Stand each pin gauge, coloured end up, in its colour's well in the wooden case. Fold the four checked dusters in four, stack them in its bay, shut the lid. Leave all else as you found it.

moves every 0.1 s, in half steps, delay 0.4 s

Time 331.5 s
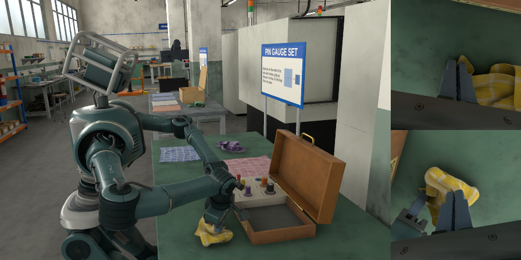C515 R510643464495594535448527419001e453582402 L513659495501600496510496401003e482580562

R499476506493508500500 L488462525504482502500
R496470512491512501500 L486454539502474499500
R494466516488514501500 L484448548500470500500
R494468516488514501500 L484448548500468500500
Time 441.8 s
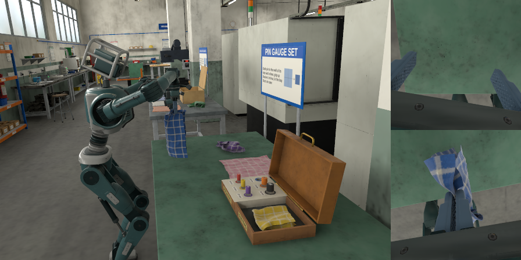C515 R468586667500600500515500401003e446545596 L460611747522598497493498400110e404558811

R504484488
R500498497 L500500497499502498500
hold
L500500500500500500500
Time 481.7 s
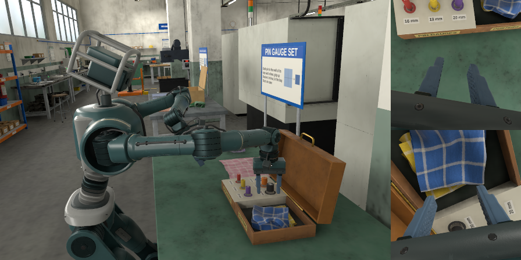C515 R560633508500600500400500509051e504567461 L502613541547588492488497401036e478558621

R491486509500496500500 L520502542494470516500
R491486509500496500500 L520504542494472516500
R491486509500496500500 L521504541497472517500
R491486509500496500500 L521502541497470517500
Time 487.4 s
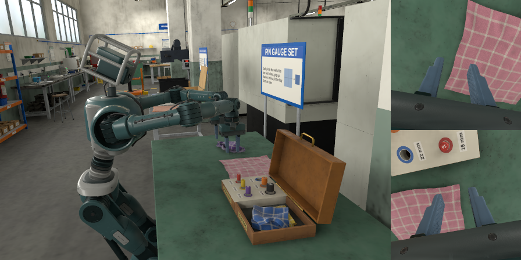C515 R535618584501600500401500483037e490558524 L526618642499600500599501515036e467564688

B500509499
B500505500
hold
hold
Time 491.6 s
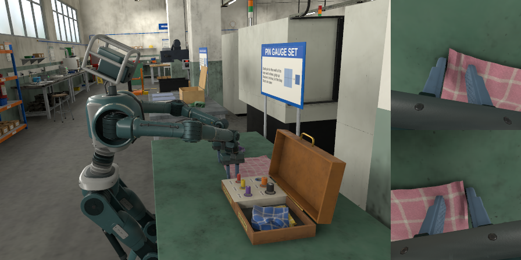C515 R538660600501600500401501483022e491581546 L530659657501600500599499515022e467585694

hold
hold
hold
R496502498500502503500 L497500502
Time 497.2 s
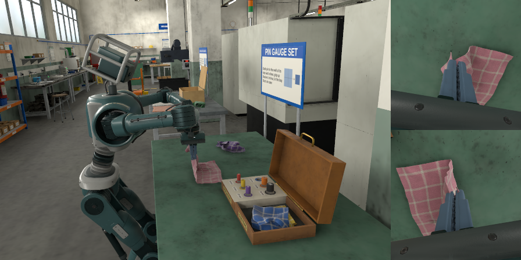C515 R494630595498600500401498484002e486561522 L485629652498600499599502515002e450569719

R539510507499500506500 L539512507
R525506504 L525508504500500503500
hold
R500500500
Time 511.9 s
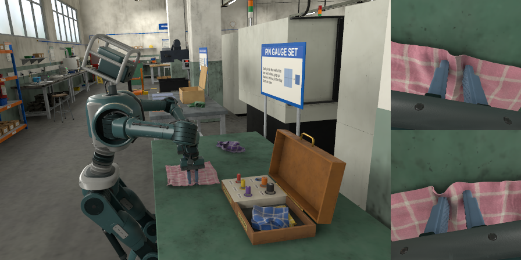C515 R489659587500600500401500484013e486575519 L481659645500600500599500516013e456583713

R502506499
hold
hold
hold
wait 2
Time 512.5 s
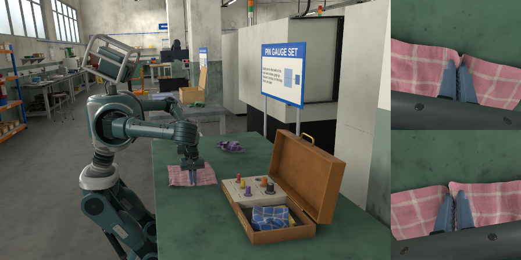C515 R489659588500600500401500484005e486575519 L481659645500600500599500516003e456583713

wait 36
R499500498 L501498502
R499492498 L501492502
R499488498502500499500 L501486502
R502484499 L498482501501502502500
R504472499 L503472500
R507458500 L508460501
R508452501 L510452503
R508454501 L508452501
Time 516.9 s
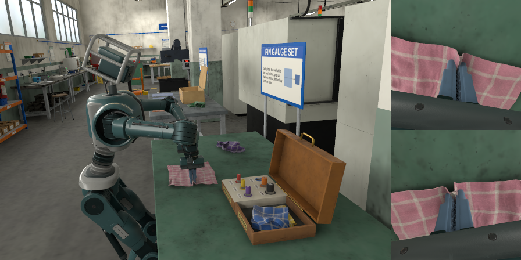C515 R489657587501600500401501484003e485574518 L481656645500600500599500515003e455582713

R510454500 L508454501
R513454501 L511454502
R526452509 L525454507
R541454513 L539454514
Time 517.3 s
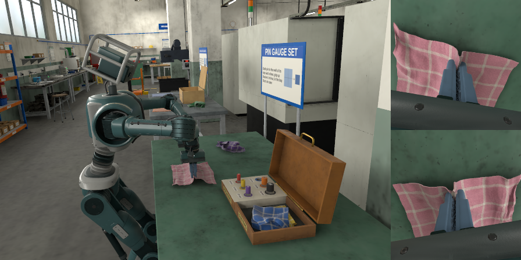C515 R490648588501600500401501484003e485570516 L483647645499600500599501515003e455577714

R549454517 L549454517
R549454517 L549452517
R549452517 L549452517
R549454517 L548454516
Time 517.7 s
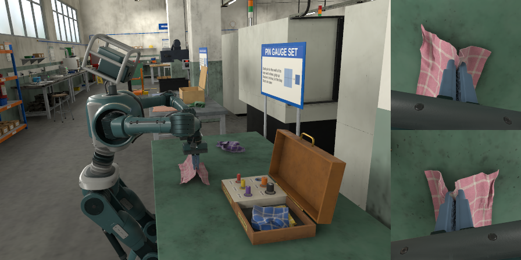C515 R496638589501600500401501484003e484565517 L488637647499600500599501515003e455572714

R550454519 L548454516
R548456516 L543456516
R530472511 L527472511
R510490503 L510490503
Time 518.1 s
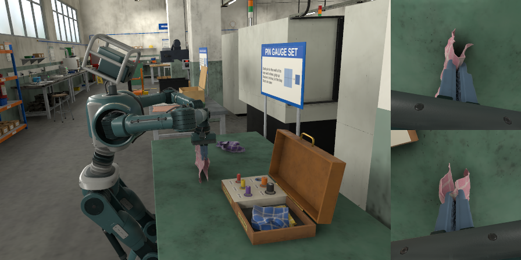C515 R506628593500600500401500484003e486561521 L498627650499600500599501515003e456568712

R500500500500500500500
L500500500
hold
R500500500
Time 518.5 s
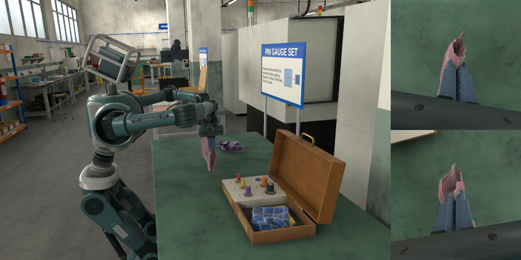C515 R513622595500600500401500484003e487559525 L504621652499600500599501515003e458566711

L501502502
hold
hold
hold
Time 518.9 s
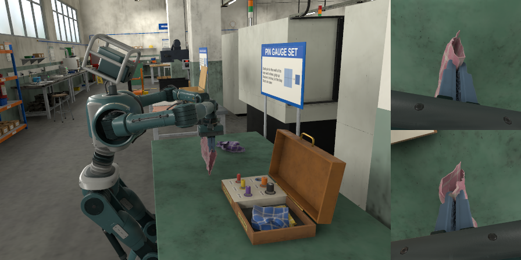C515 R513622595500600500401500484003e487559525 L504621652500600501599500515003e457566711

hold
hold
hold
R492514499e498498497 L490514500
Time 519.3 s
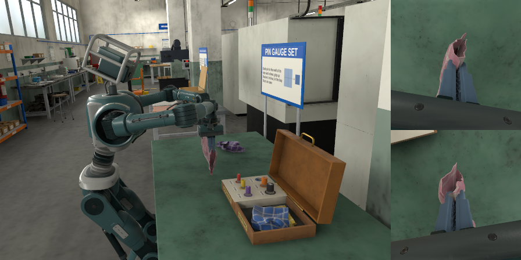C515 R513622595500600500401500484003e487559525 L504621652500600500599500515003e457566711

R484526499 L481526497499498498500
R481532497 L478532496e491506511
R481530497 L478530496e492508510
R475530496500500497500 L475530496500500497500e491508511
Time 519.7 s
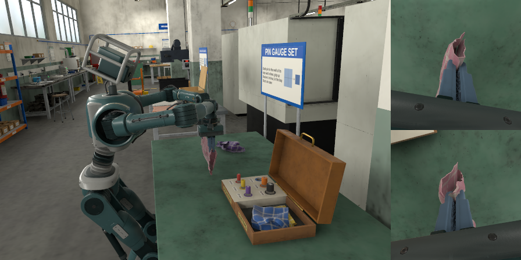C515 R512623595500600500401500484003e487559525 L504622652500600500599500515003e457566711

R469530495501500494500 L469530495501500494500e489508512
R467530494500500493500 L467528494501500492500e489512512
R467528494500500493500 L469526495501500492500e489510512
R468528496501500492500 L468530496501500492500
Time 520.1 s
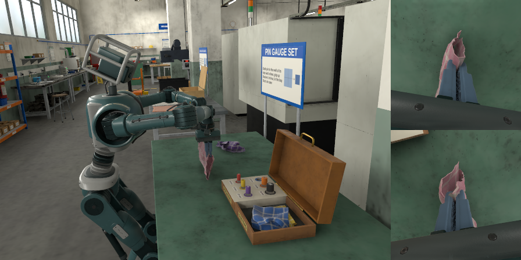C515 R508629594501600500401501484003e486561523 L499629651501600500599499516003e456568713

R469528495503500493500 L469530495501500492500
R471526493501500492500 L469526495501500492500
R472526495502500489500 L472526495501500492500
R473524497502500489500 L475524496502500489500
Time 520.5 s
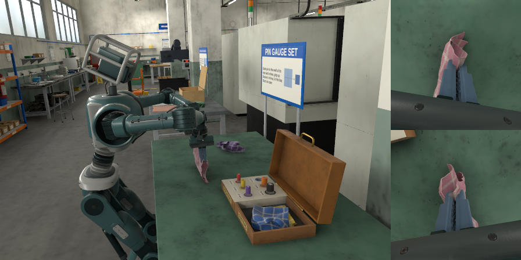C515 R501635593507600501402507484003e486563521 L492635650507600501599493516003e453571716

R474526494502500489500 L475524496502500489500
R474526494502500489500 L475526496502500489500
R475524496502500489500 L475526496502500489500
R475524496502500489500 L473524497504500488500
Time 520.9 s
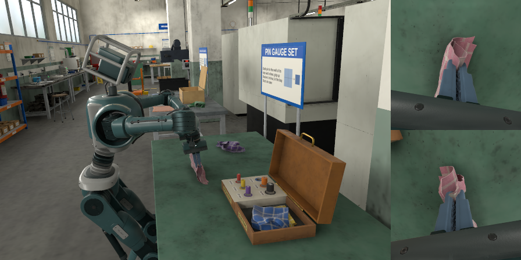C515 R495641592514599502402514484003e485565519 L486640649514599502598486515003e452573718

R473524497502500489500 L475524496502500486500
R473524497502500489500 L475524496501500487500
R475522496502500489500 L473522497502500489500
R474520494501500487500e505516511 L473520497502500489500
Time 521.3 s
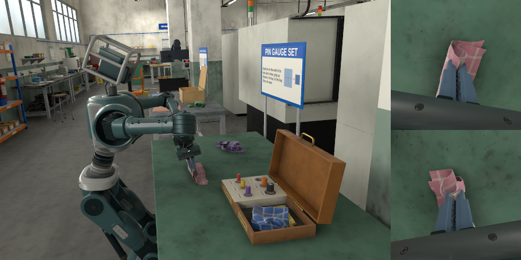C515 R488647591523597504404524484003e485568519 L479646648524597504596476515003e451576718

R472520495501500487500e508516514 L474520494502500489500
R472520495502500489500e506520515 L473520497502500489500e503512498
R472520495502500489500 L472520495504500488500e506524491
R469520495502500489500 L469520495504500488500
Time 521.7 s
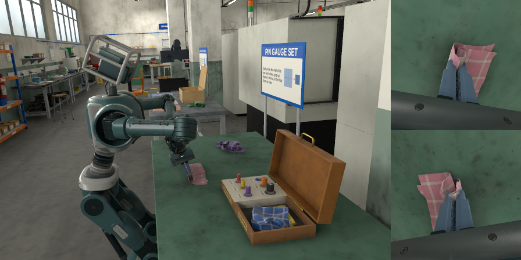C515 R483651590532595505407532484003e486572521 L474651648532595505593468515003e451580718

R469520495502500489500 L469520495502500489500
R481510497 L481510497
hold
hold
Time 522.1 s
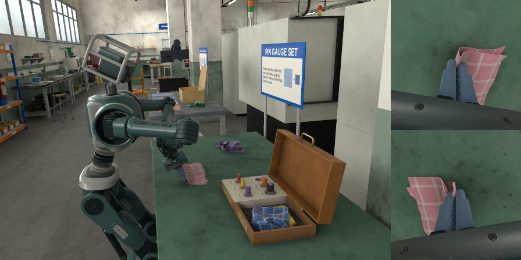C515 R477655589539592506409539485003e487577524 L468655647539592506591460515003e452586716

hold
R500500500500500500512 L500500500502500499513
hold
hold
hold
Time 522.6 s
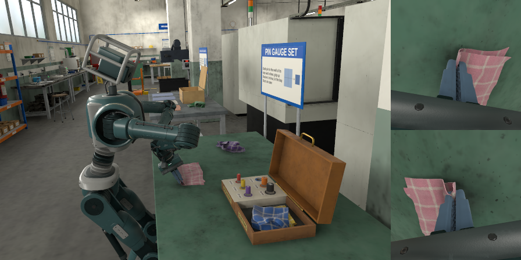C515 R475656589542591507410542485003e488580525 L466656646542591506589458515003e452588715

hold
hold
hold
hold
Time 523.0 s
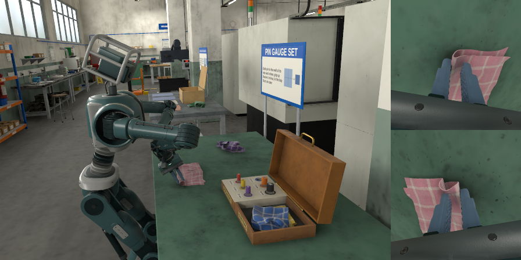C515 R475656589542591507411542485015e488580525 L466656646542590507589457514016e452588715

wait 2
R496480498499500508500 L494480499498500511500
R490460497495500518500 L489460498495500521500
R486450498496500522500 L489450498494502523500
R484452499496500522500 L487454499496502522500
R492470499498500514500 L492470499499500516500
R497490500499500506500
R500500500
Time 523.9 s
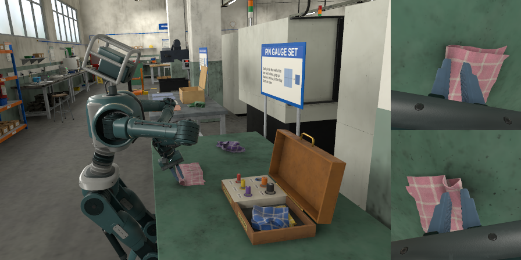C515 R473649589532595505407532485015e487574522 L464649646532595504594468515016e451583717

hold
R500498503500498500535e501494504 L501500502500502500500
R500490507498486501500e502482506 L504490509501512502500e490482514
R499480513495472503500 L507480517501522504500
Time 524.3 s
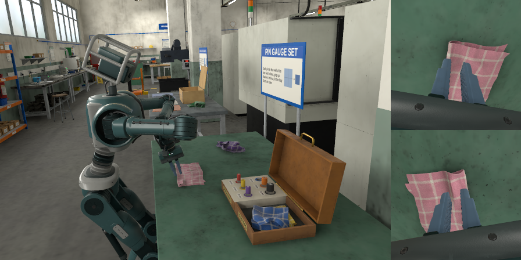C515 R472646589526597504405526484015e486571521 L463645646525597504596475515016e451580718

R500474517495466503500 L509474523502526506500
R499476520495466503500 L510474525502526506500
R501476519495464503500 L512474524503528505500
R501474519495464503500 L510476522503528505500
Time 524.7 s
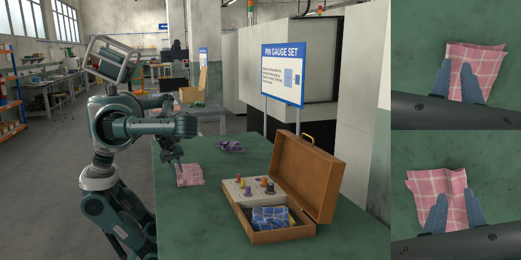C515 R472643590524597505406525475034e486567522 L464643648524597502597476506016e449576720

R500474517493466505500 L510476522503528508500
R500474517493466505500 L509474523503526508500
R500474517495464503500 L509474523502526506500
R500474517495464503500e498474511 L509474523503528505500
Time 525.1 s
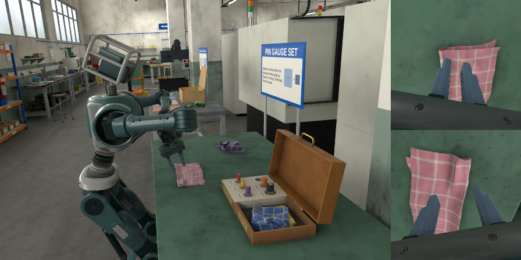C515 R472638594520598507416521450050e486563523 L466638653521598500597479486016e442572726

R500476517495466503500 L510476525503528505500
R501476519495466503500 L510476525502528506500
R500476517495464503500 L512474524503528508500
R501474516495464503500 L510474522505528507500
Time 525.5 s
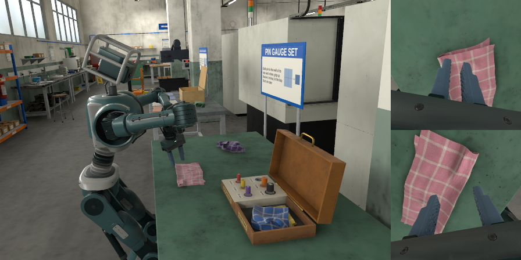C515 R472632598515599508431516430050e486558525 L468632658516599498593484467016e436568729

R500474514493466505500 L509476523503526505500
R500474517493466505500 L509476523502526506500
R500476517495464503500 L510474525502528506500
R500476517495464503500 L510474525505528507500e489486505
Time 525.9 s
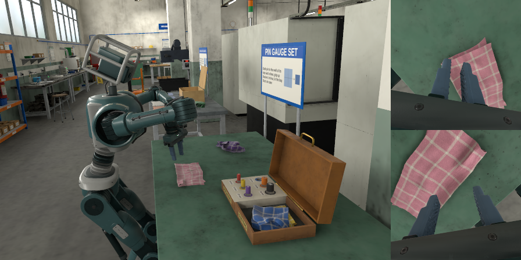C515 R472627601510599507451512414050e486555527 L471627663512599498585489448016e432566731

R501474516495466503500 L510474525505528507500e491486504
R500474517495466503500 L510474525503526505500e494490499
R500474517495464503500 L509476523502526506500e492492503
R501474516495464503500 L509476523502528506500
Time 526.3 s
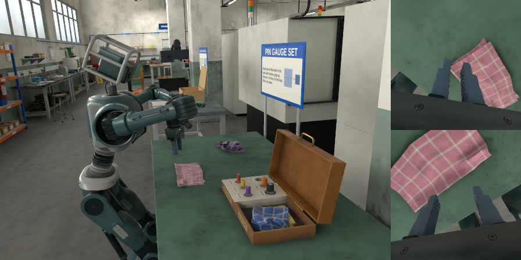C515 R472622605506600505474507404050e487553531 L473622668507600497573493432016e429564733

R501474516495466503500 L510474525503528505500
R500478514495468503500 L509476523503526505500
R500486510497480502500 L505484514502516503500
R500494503498492501500 L503496505
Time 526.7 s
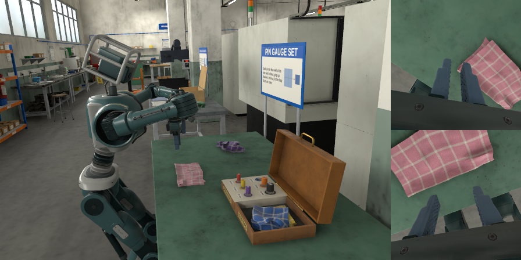C515 R472616609502600503500503400050e487551535 L475616673503600498558497419016e427562733

hold
hold
R516536481e501514480
R531570461
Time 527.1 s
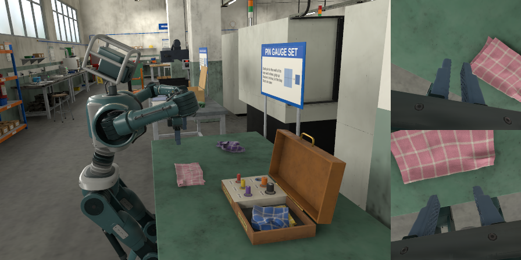C515 R472613611500600500515500401050e488551538 L476613676501600500548499412016e427562733

R536584450503502500500
R537582452
R536582453503500500500
R537582452
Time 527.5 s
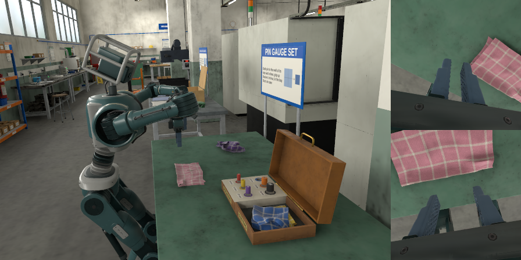C515 R476620607500600500515500401050e488554533 L476613676501600500548500412016e427562733

R537582452502500499500
R535578456e489534459
R520560473502500499500e493524476
R508542490e498520494
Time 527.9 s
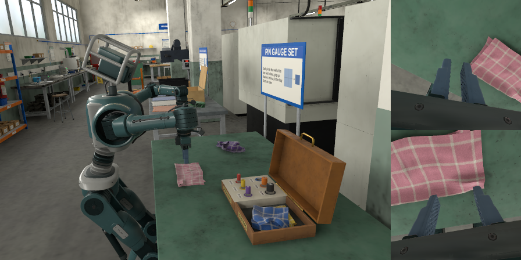C515 R483638596499600502515502401050e487565522 L476613676501600500548500412016e427562733

R500532500e502518503
R500530500e503514505
R501530502 L500498500
R500532500
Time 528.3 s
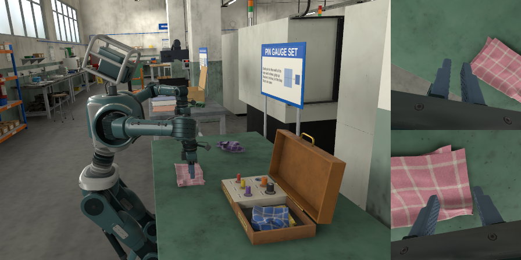C515 R488651590500600503515503401050e485571517 L476613676501600500548500412016e427562733

R500520500
hold
hold
hold
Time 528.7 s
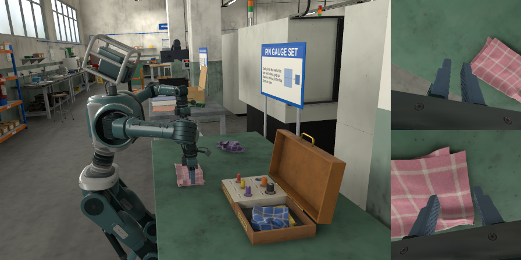C515 R488658590500600503515503401050e486575519 L476613676501600500548500412016e427562733

hold
hold
R500498500
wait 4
R500504500
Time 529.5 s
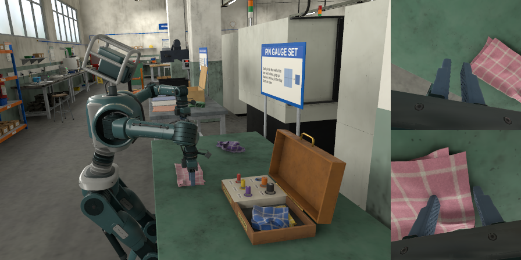C515 R487658590500600503515503401050e486575519 L476613676501600500548500412016e427562733

R500506500
R500508500
R501506502
R501506502
R500508500
R500508500
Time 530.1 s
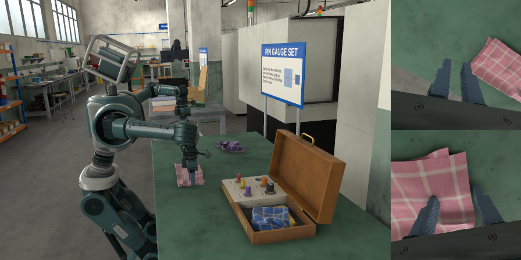C515 R487659590500600503515503401050e486576519 L476613676501600500548500412016e427562733

hold
hold
R500506500501500502460
R500506500501500502460
R500506500500500500460
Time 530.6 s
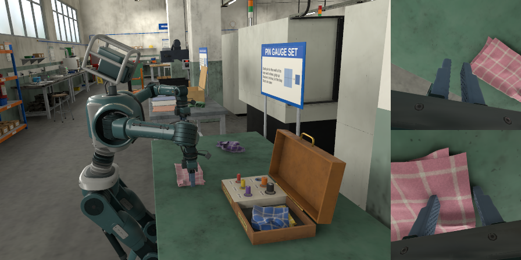C515 R487660590500600503515503401050e486576519 L476613676501600500548500412016e427562733

R500506500500500500490
R500506497500500500490
R500506497500500500490
R499506498500500500490
R500508497497502500490
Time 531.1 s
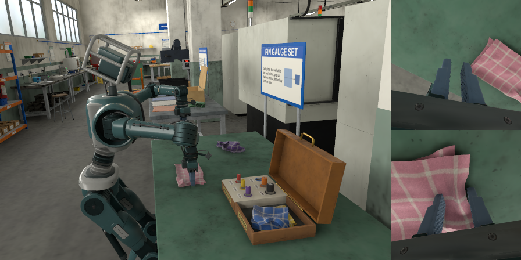C515 R488659590500600503515503401026e486576519 L476613676501600500548500412016e427562733

R500508497497502500491
R500506497498500501491
R498508497498500501494
R498508497498500501495
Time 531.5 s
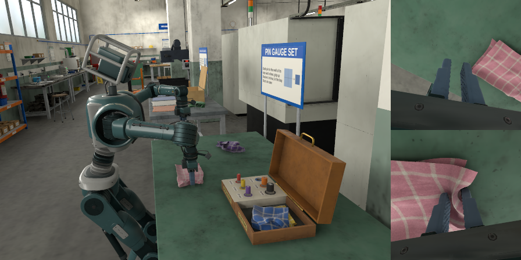C515 R488659590500600504515504401019e486576519 L476613676501600500548500412016e427562733

R498508497
R499506496
hold
hold
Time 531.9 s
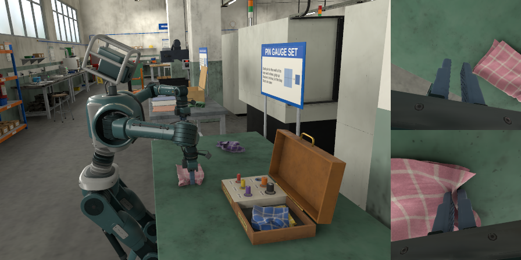C515 R488659590500600504514504401003e486576519 L476613676501600500548500412016e427562733

hold
R500508497
hold
hold
R500506497
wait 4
R500508497
hold
hold
R500506497
hold
hold
hold
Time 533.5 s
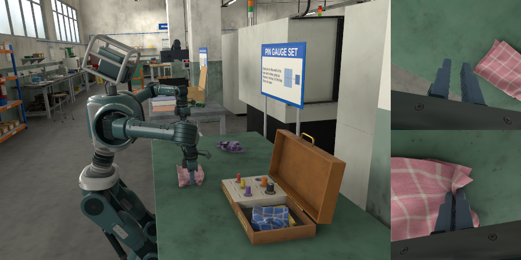C515 R488659590499600504515504401003e486576519 L476613676501600500548500412016e427562733

hold
hold
R500508497
hold
hold
R500506497
hold
hold
hold
hold
hold
R500508497
hold
hold
R500506497
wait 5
R499504496
R498502497
R498500497
R499496498499498498500
R500484503
R499472508497500500500
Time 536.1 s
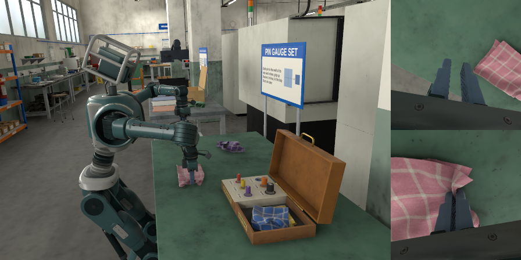C515 R487659590499600503515503401003e486576519 L476613676501600500548500412016e427562733

R498464511
R496464512497500500500
R496464512497500500500
R498468511497500500500
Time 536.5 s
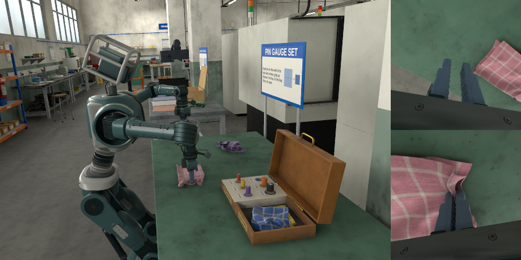C515 R487657590500600503515503401003e486574519 L476613676501600500548500412016e427562733

R499480506497500500500
hold
hold
hold
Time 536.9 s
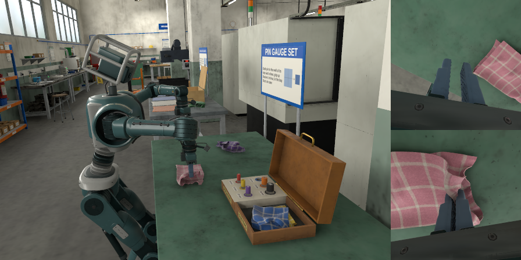C515 R487649593500600500515500401003e487571522 L476613676501600500548500412016e427562733

hold
R498488511
R496474522
R495468528
R494468526
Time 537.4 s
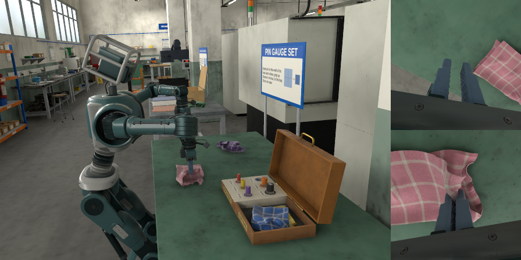C515 R487648593500600500515500401003e487570522 L476613676501600500548500412016e427562733

R494468526
R494468526
R492470527
R493472525
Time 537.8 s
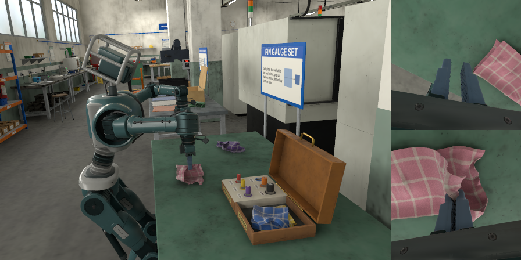C515 R486642599501600500515500401003e488567526 L476613676501600500548500412016e427562733

R496482515
R499492506501500502500
hold
hold
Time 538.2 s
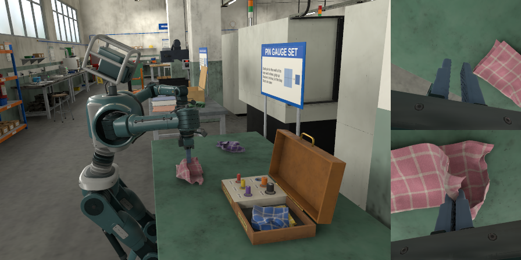C515 R484635604501600500515500401003e489564531 L476613676501600500548500412016e427562733

hold
R502514489497500500500
R505526479494500499500
R506530474494498499500e498506494
